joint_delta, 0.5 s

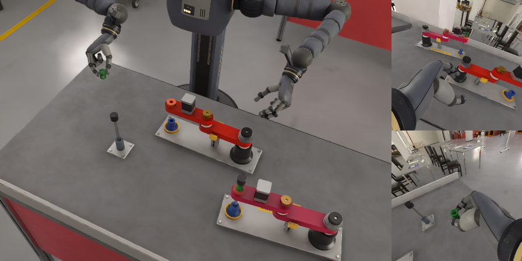R joints 95 55 -91 123 38 -77 141, 593 -178 178, 56 49 -67, 66 -76 0, 7, tips 15 33 124, 15 64 125, 6 45 63, -10 42 56, -22 42 51. L joints 74 100 -80 119 82 -25 72, 502 384 142, 38 -66 -64, -87 -50 0, 56, tips 15 -11 124, 24 -82 126, 6 -82 125, -10 -40 66, -22 -40 59. Torso joints 593. Base. Camera 1445 436 1077, -62 -18 -77, -34 94 5

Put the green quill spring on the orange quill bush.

R522311518423529449525493t501513496i502487496m500500500r500501500l501499501 L501500501500503499498499t500500500i500501500m500500500r500500499l500500500 T499 B500500500
